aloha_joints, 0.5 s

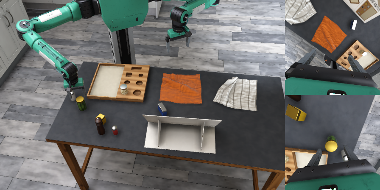R joints 104 72 -121 106 89 -71 43, 516 -454 123, 0 -1 -100, -17 -98 1, 75. L joints 101 36 -86 95 100 -100 60, 602 166 355, 0 0 -100, 0 -100 0, 110. Torso joints 670. Base. Camera 1762 -394 1363, -65 18 -74, 33 94 -6
[1.768, 0.635, -1.496, 1.657, 1.746, -1.747, 1.043, 1.00, 1.808, 1.260, -2.114, 1.852, 1.545, -1.248, 0.752, 0.68, 0.670, 0.000, 0.000, 0.000]

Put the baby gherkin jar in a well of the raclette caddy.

[1.768, 0.635, -1.496, 1.656, 1.746, -1.747, 1.043, 1.00, 1.766, 1.243, -2.119, 1.841, 1.527, -1.206, 0.764, 0.68, 0.670, 0.000, 0.000, 0.000]
